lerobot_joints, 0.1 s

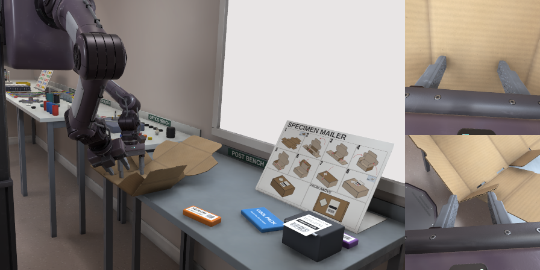R joints -15 68 -71 123 34 -21 -2, 246 -163 116, 59 35 -73, 77 -52 37, 45. L joints 54 20 -101 75 -49 -20 47, 395 34 16, 0 -15 -99, -100 0 0, 80. Torso joints 931. Base. Camera -267 -1240 505, 61 76 -22, 79 -61 6
{"right_j1.pos": -15.5, "right_j2.pos": 68.3, "right_j3.pos": -71.2, "right_j4.pos": 123.3, "right_j5.pos": 33.7, "right_j6.pos": -21.4, "right_j7.pos": -2.1, "right_grip.pos": 41, "left_j1.pos": 53.7, "left_j2.pos": 20.3, "left_j3.pos": -101.3, "left_j4.pos": 74.7, "left_j5.pos": -49.5, "left_j6.pos": -20.3, "left_j7.pos": 47.3, "left_grip.pos": 73, "t1.pos": 931.2, "forward.pos": 0.0, "left.pos": 0.0, "turn_left.pos": 0.0}

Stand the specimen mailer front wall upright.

{"right_j1.pos": -12.7, "right_j2.pos": 65.8, "right_j3.pos": -71.3, "right_j4.pos": 125.1, "right_j5.pos": 29.1, "right_j6.pos": -28.5, "right_j7.pos": -10.2, "right_grip.pos": 55, "left_j1.pos": 53.1, "left_j2.pos": 19.7, "left_j3.pos": -101.8, "left_j4.pos": 73.2, "left_j5.pos": -48.5, "left_j6.pos": -19.5, "left_j7.pos": 46.0, "left_grip.pos": 73, "t1.pos": 930.3, "forward.pos": 0.0, "left.pos": 0.0, "turn_left.pos": 0.0}
